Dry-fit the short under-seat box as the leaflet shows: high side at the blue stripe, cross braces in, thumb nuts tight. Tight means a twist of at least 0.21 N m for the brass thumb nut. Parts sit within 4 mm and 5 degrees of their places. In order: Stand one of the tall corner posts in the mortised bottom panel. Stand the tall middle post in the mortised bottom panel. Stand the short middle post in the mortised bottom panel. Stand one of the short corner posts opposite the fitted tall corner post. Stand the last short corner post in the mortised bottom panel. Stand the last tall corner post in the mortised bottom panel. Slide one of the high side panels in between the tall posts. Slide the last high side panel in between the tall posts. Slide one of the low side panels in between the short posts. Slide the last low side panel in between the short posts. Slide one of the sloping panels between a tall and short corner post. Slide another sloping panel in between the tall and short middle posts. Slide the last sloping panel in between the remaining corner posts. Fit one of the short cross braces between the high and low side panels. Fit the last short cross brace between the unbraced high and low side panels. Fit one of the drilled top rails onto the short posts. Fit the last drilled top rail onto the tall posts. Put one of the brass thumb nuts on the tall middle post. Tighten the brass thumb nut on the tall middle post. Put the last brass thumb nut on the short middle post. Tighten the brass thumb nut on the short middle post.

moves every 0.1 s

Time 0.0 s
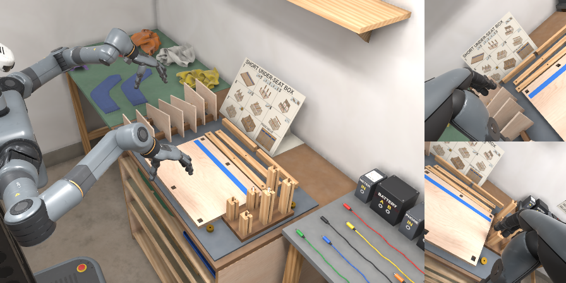C539 R466729499500600500589500545096t517487622i529606624m506607625r482607621e395686411 L441711610500600500412500453096t517513622i529394623m506393625r482393621e347702640

hold
B501500497
B505500487
B510500474
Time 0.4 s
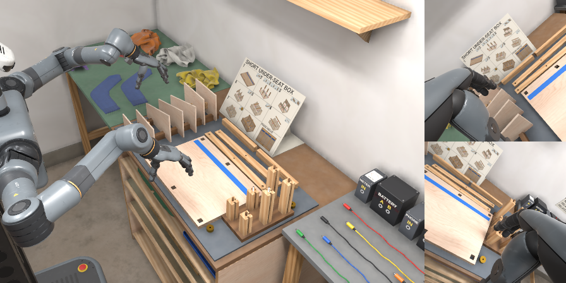C539 R466729497500600500590500544096t517487622i529606624m506607625r482607621e394686411 L443711608500600500411500455096t517513622i529394623m506393625r482393621e349702640

R502501499 L502501499 B515499460
B519499450
R502501498 L503500498 B522499441
B525498434
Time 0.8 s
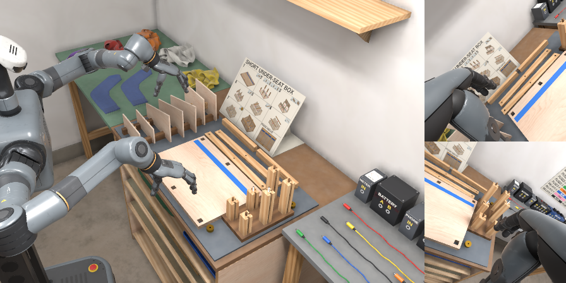C539 R470729477499600500596501529096t517487622i529606623m506607625r482607621e386687405 L465711591500600500405500470096t517513622i529394623m506393625r482393621e374702638

R499500499 L500500499 B528498428
R499500499 B530498425
B529498425
B529498424
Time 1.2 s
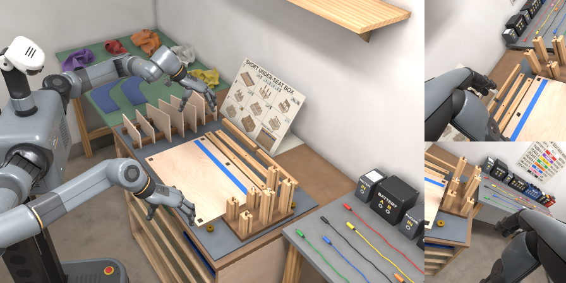C539 R469730449499600500600501507096t517487622i529606623m506607625r482607621e371687398 L490711562499600500400499492096t517513622i529394623m506393625r482393621e412702628

B529498426
B527498432
B523498440
B520499449
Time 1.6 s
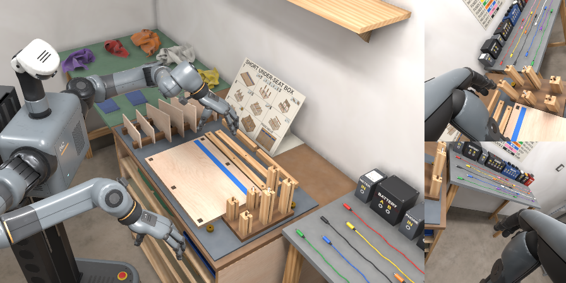C539 R463730425499600500599501487096t517487622i529606623m506607625r482607621e356687395 L506711531499600500401499512096t517513622i529394623m506393625r482393621e444702611

R499499501 B516499461
L498499502 B512499471
R500499502 B507499482
R500499502 L499499503 B503500496
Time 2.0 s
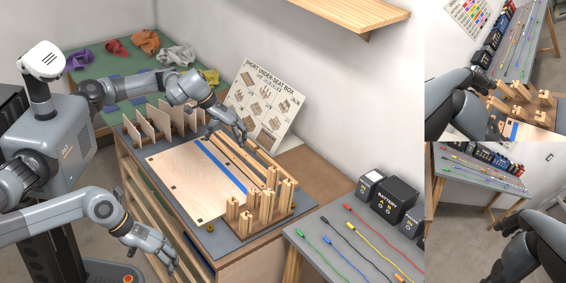C539 R460730417500600500598501479096t517487622i529606623m506607625r482607621e349687394 L511711519500600501402499520096t517513622i529394623m506393625r482393621e457702601

B502500509
B504500521
R501500502 B508500533
B511500545
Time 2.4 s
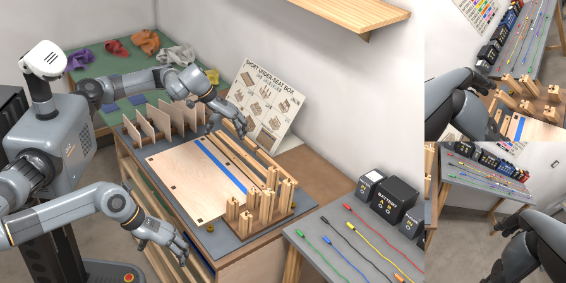C539 R469729424500600500599500486096t517487622i529606623m506607625r482607621e358686394 L512711530500600500401500513096t517513622i529394623m506393625r482393621e455702606

R503501501 L503502502 B514500555
R502500501 B516501563
B518501571
R500499502 B519501576
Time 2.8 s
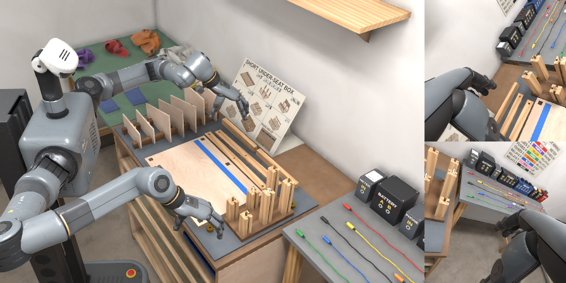C539 R493729446500600500600500505096t517487622i529606623m506607625r482607621e387686395 L515711558500600500400500494096t517513622i529394623m506393625r482393621e444702621

B521501580
L500500501 B521501582
B521501582
B520501580
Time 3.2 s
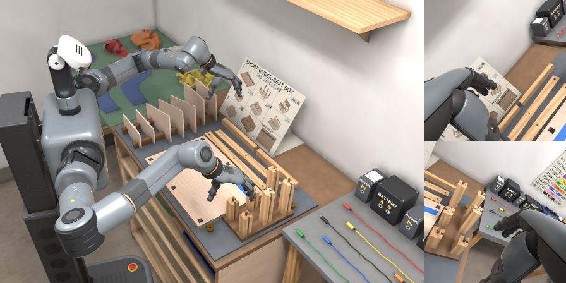C539 R516729478499600500596501528096t517487622i529606623m506607625r482607621e425686404 L512711593499600500404500471096t517513622i529394623m506393625r482393621e428702638

B519501576
B517501569
B516501561
B514501552
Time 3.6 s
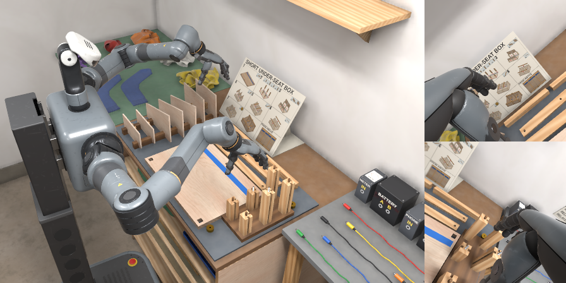C539 R528729509499600500589501546096t517487622i529606623m506607625r482607621e455686419 L502711620500600500412500453096t517513622i529394623m506393625r482393621e410702648

B511501541
R499500498 B507500529
L500499498 B504500515
R499499497 L500499497
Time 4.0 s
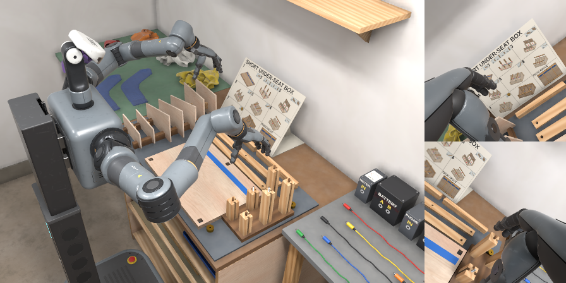C539 R531729521500600500585501553096t517487622i529606623m506607625r482607621e467686428 L497711630500600500416500446096t517513622i529394623m506393625r482393621e401703652

hold
R500500498
hold
hold
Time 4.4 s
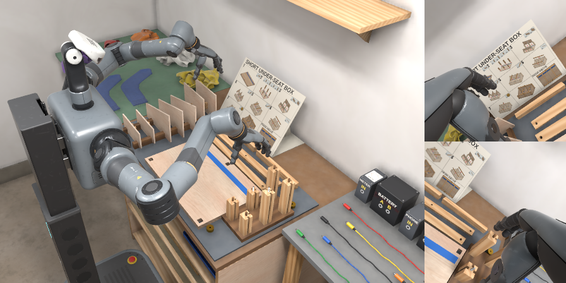C539 R531729520500600500585500552096t517487622i529606623m506607625r482607621e467687427 L497711629500600500415500447096t517513622i529394623m506393625r482393621e402702652

hold
hold
L500499499
R500500500
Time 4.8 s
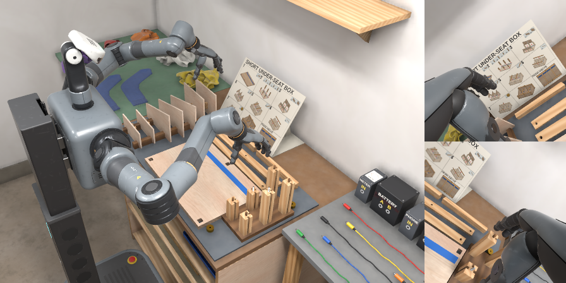C539 R531729520500600500585500552096t517487622i529606623m506607625r482607621e467687427 L497711629500600500415500447096t517513622i529394623m506393625r482393621e402702652

hold
R500498500 L500499500
R500492500e500493500 L500493500e500493500
R500484500e500484500 L500484500e500484500
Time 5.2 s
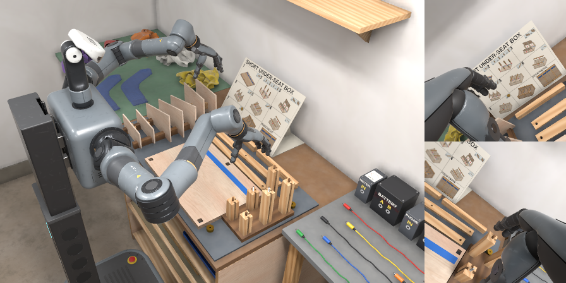C539 R531727520499600500585500552096t517487622i529606623m506607625r482607621e467686427 L497709629499600500415500447096t517513622i529394623m506393625r482393621e402701652

R500479500e500479500 L499478500e500479500
R499480499e500480500 L499480500e499480500
R499486500e500484500 L499486500e499485500
R500494500 L500494500
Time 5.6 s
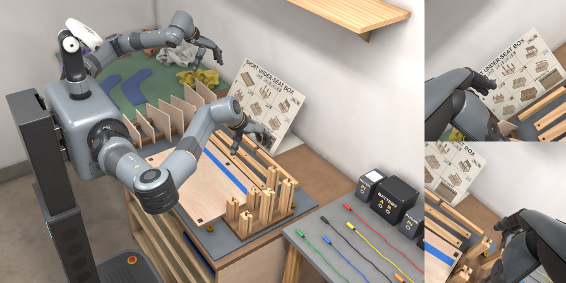C539 R531720520500600500585500552096t517487622i529606623m506607625r482607621e467677427 L497701629500600500415500447096t517513622i529394623m506393625r482393621e402693652

hold
hold
hold
hold
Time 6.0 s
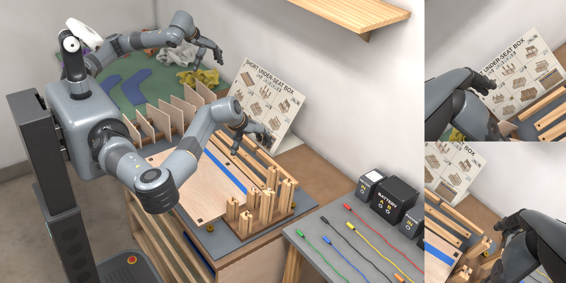C539 R531720520499600500585500552096t517487622i529606623m506607625r482607621e467677427 L497701629500600500415500447096t517513622i529394623m506393625r482393621e402693652

hold
L501499501
L505499501501501498500
L509499502502503496500
